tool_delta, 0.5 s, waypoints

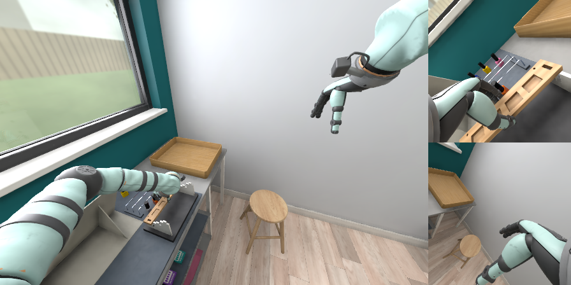R 272 138 334, 0 100 0, 16 0 99, 81, tips 13 -10 103, 18 89 104, 3 90 105. L -262 615 476, 3 100 5, 93 -1 -36, 36, tips 15 -12 105, 17 -61 106, 3 -61 105. Base. Head 9 27. Camera 696, -1 51 86, 100 1 0

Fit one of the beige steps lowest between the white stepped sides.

R500500500 L499503516500501501485t500490499i500506500m500505498
